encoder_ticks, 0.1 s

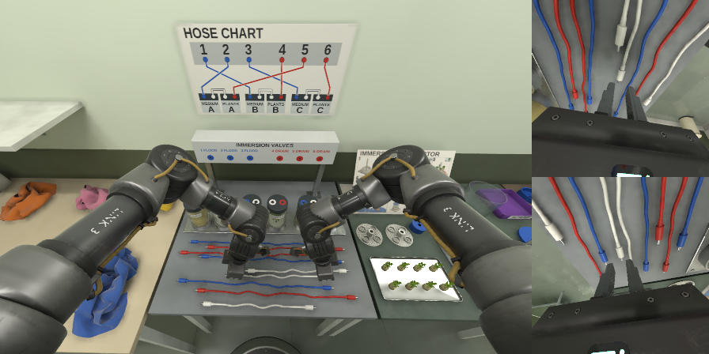R joints 80 10 -130 105 -69 -18 99, 387 -208 66, -1 -30 -96, 100 -2 0, 21. L joints 80 -4 -130 96 -69 -10 101, 392 118 67, -1 29 -96, -100 1 1, 21. Torso joints 883. Base. Head 0 45. Camera 132 0 781, 71 0 -70, 0 -100 0
2960,2159,564,3243,1265,1848,3169,21,2963,2005,569,3142,1267,1934,3201,21,883,0,0,2048,2047,2558

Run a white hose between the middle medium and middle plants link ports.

2913,2141,553,3172,1268,1835,3140,21,2917,1982,546,3071,1269,1923,3175,21,883,0,0,2048,2047,2558
